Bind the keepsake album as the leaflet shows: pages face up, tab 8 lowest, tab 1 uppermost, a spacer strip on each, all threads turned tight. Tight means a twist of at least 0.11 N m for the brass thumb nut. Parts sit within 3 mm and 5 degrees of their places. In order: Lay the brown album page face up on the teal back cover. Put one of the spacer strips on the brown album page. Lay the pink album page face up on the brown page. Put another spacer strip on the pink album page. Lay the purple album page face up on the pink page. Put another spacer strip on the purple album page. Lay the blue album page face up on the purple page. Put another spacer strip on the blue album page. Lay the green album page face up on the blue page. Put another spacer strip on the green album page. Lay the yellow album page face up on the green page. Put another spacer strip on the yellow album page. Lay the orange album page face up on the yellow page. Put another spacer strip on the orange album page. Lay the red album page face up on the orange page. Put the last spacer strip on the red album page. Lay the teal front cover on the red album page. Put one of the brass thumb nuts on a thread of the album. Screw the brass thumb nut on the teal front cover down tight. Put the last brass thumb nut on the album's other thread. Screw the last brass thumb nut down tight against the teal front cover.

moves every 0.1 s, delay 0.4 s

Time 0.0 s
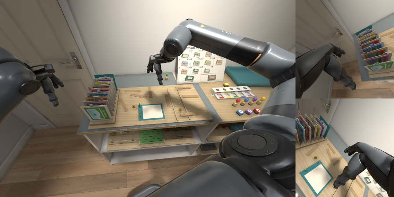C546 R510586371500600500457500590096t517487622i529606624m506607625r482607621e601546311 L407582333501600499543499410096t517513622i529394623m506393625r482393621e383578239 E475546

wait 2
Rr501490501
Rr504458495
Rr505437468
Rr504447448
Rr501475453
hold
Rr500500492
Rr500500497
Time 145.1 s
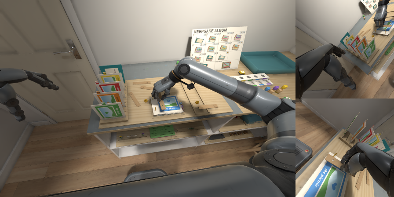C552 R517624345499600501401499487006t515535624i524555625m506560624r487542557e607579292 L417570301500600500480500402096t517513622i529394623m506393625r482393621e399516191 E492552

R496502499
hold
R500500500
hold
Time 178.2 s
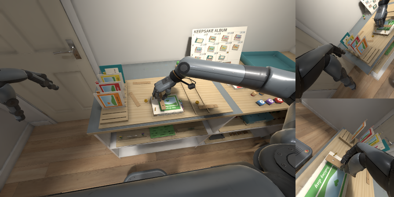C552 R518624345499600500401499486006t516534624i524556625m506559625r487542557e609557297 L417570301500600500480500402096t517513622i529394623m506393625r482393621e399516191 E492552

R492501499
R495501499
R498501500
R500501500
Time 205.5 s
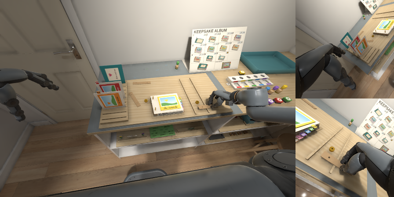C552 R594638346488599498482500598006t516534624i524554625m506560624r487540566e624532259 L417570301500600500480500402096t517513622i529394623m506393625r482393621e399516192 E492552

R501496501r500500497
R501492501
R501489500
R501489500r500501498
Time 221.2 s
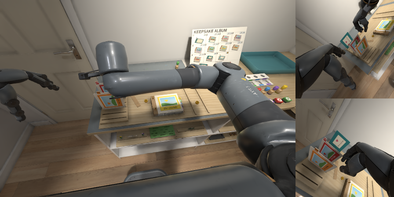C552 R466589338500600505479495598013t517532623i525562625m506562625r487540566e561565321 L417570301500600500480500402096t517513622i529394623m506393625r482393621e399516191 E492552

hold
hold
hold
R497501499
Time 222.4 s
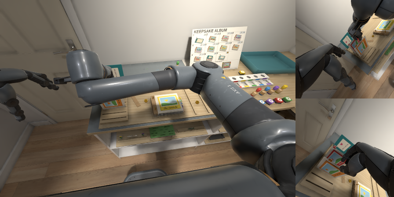C552 R453593336498600506486494599013t517532623i525562625m506562625r487540566e547565321 L417570301500600500480500402096t517513622i529394623m506393625r482393621e399516191 E492552

R500511500
R500509501
R500508501
R500506500
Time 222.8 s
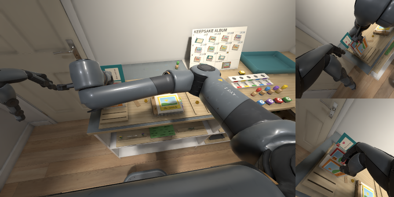C552 R452598335498600506486493599013t517532623i525562625m506562625r487540566e546567320 L417570301500600500480500402096t517513622i529394623m506393625r482393621e399516191 E492552

R500504500
hold
hold
hold
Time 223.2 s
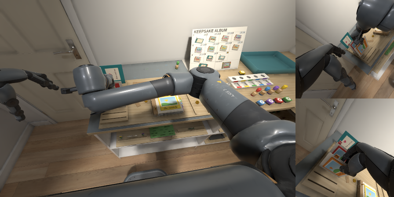C552 R452602336498600506486493599013t517532623i525562625m506562625r487540566e547569320 L417570301500600500480500402096t517513622i529394623m506393625r482393621e399516191 E492552

Rt500504500i500495500m500495500
hold
Rt500504500i499495500m500495500
Rt500504500i499494500m500495500
Rt500504500i499495500m500495500
Rt500499500m500495500
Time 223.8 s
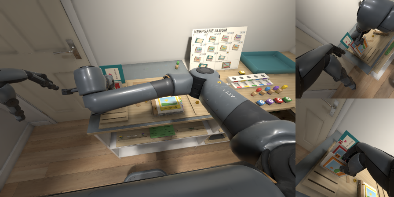C552 R452603336498600506486493599012t517533623i525561625m506561625r487540566e547570320 L417570301500600500480500402096t517513622i529394623m506393625r482393621e399516191 E492552

Rt501510496i500495497m500496497r500500499
Rt502521491i499490495m500492494r500500497
Rt503529487i499487493m500489492
Rt503526488r500500497
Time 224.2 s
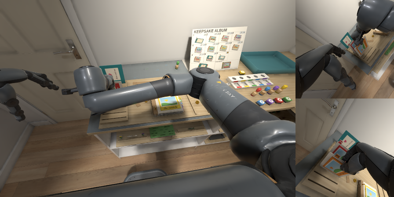C552 R452603336498600506486493599002t517536624i524555625m506555625r487540566e547570320 L417570301500600500480500402096t517513622i529394623m506393625r482393621e399516191 E492552

Rr500500497
Rt504525489
R501497499i499486494m500488494r500500497
R501493499
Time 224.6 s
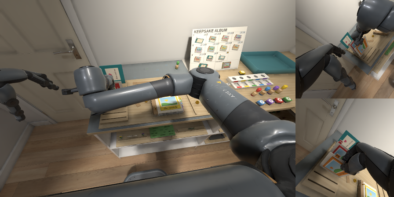C552 R452603336498600506486494599000t517538623i524554624m506554624r487540564e547570319 L417570301500600500480500402096t517513622i529394623m506393625r482393621e399516191 E492552

R500488499r500501497
R500483499e499491502
R500482499e498490502
R500485499r500501498e500491502
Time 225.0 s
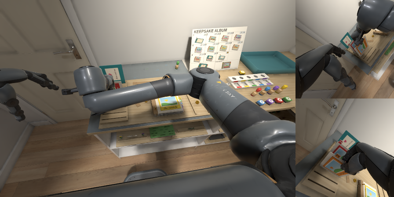C552 R452603336498600506486493599000t517539623i524554624m506554624r487540561e547570320 L417570301500600500480500402096t517513622i529394623m506393625r482393621e399516191 E492552

R500491499e500496501
hold
hold
hold
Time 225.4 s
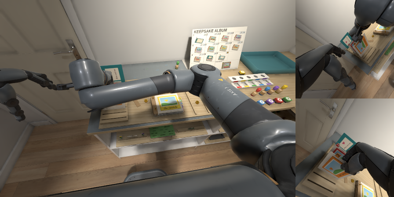C552 R452596335498600506486493599000t517539622i524554624m506554624r487541558e546566320 L417570301500600500480500402096t517513622i529394623m506393625r482393621e399516191 E492552

R508498501
R518496502
R533495505
R544494507
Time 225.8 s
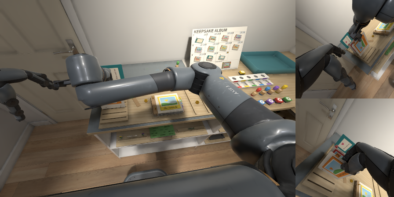C552 R452594335498600506486493599000t517539622i524554624m506554624r487542556e546565320 L417570301500600500480500402096t517513622i529394623m506393625r482393621e399516191 E492552

R551492507e550500496
R553491508499500500500e552498492
R549491509498501501500e547498489
R543491510496504502500
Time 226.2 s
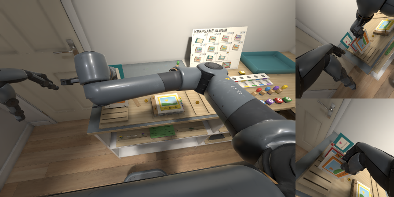C552 R460593336498600507486493599000t517539622i524554624m506554624r487542556e554566321 L417570301500600500480500402096t517513622i529394623m506393625r482393621e399516191 E492552

R535491512493507504500
R529490514490510506500
R525491515489512508500
R523493514489513508500
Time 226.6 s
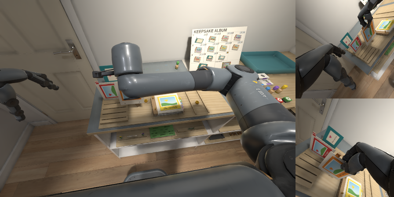C552 R481589340497600506486494599000t517539622i524554624m506554624r487542556e575566318 L417570301500600500480500402096t517513622i529394623m506393625r482393621e399516191 E492552

R523496513488513508500
R524498513488513508500
R524501512489513508500
R524503511489513508500
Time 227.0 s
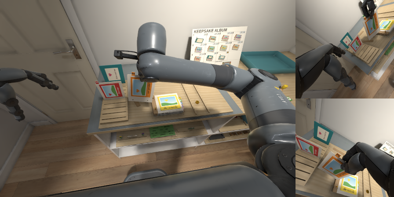C552 R494585346487599493500507600000t517539622i524554624m506554624r487542556e587567313 L417570301500600500480500402096t517513622i529394623m506393625r482393621e399516191 E492552

R525505510489513508500
R525507508488513509500
R525508507488513509500
R525509507489513508500e516503485
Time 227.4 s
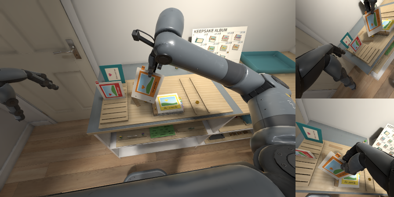C552 R505584351471593479519527594000t517539622i524554624m506554624r487542556e594570307 L417570301500600500480500402096t517513622i529394623m506393625r482393621e399516191 E492552

R525511506489512508500e515504484
R525512504488512508500
R524513502488513508500
R524514501489513508500t505524489r500501500
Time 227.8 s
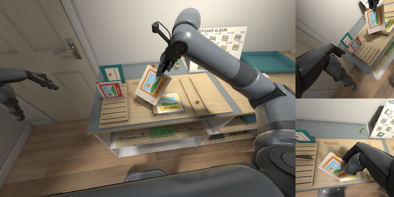C552 R514587355456585471530545584000t517539622i524554624m506554624r487542556e599573303 L417570301500600500480500402096t517513622i529394623m506393625r482393621e399516191 E492552

R524515500489513509500
R523516499488513509500
R523517498488512508500
R522518496488512508500
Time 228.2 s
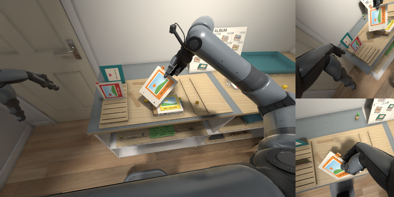C552 R525592356440573467538562568000t517539622i524554624m506554624r487542556e605576296 L417570301500600500480500402096t517513622i529394623m506393625r482393621e399516191 E492552

R521519495489513508500
R521520494489513508500
R520521493488512509500
R519523492488512509500
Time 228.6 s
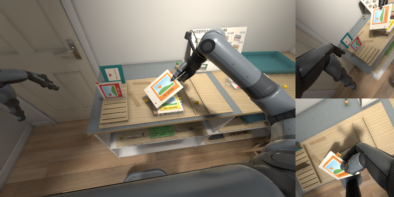C552 R534599356425558468540578548000t517539623i524555624m506554624r486543556e610580287 L417570301500600500480500402096t517513622i529394623m506393625r482393621e399516191 E492552

R517523491489512508500
R516522491490511507500
R512517493492509506500
R507511496495506504500
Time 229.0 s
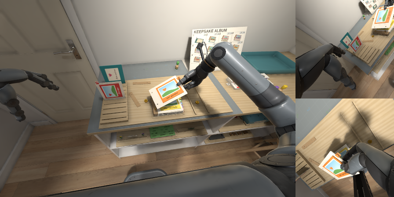C552 R543607354413543475536590526000t517539623i524555624m506554624r486543556e614584278 L417570301500600500480500402096t517513622i529394623m506393625r482393621e399516191 E492552

R503505498
hold
R500500500
hold
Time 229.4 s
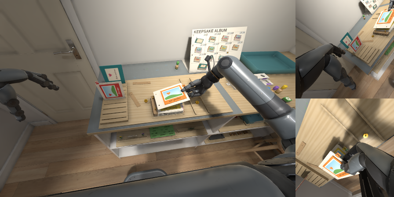C552 R550616351405528486528596506000t517539623i524555624m506554624r486543556e616588269 L417570301500600500480500402096t517513622i529394623m506393625r482393621e399516191 E492552

hold
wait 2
R496502498501500501500
R492504497503500502500
R490506497504500502500
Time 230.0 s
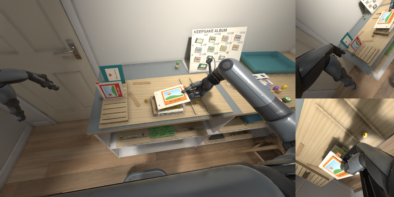C552 R550617351405528486528596504000t517539623i524555624m506554624r486543556e616588269 L417570301500600500480500402096t517513622i529394623m506393625r482393621e399516191 E492552

R490506497504500502500
R493506498
R497505499
R500505500
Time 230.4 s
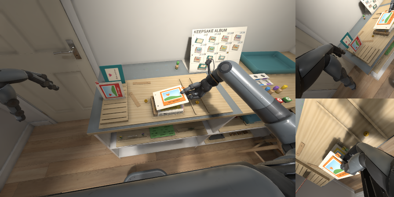C552 R548618350405527487526596507000t517539623i524555624m506554624r486543556e616589267 L417570301500600500480500402096t517513622i529394623m506393625r482393621e399516191 E492552

R500505500
R500505500
R500506500
R500506500
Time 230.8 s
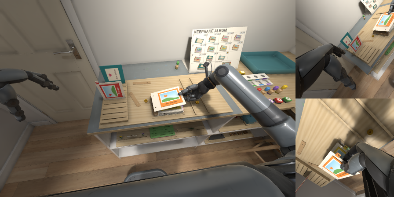C552 R546620349404526488525596510000t517539623i524555624m506554624r486543556e616591266 L417570301500600500480500402096t517513622i529394623m506393625r482393621e399516191 E492552

R500506500
R500504500
R500503500
hold
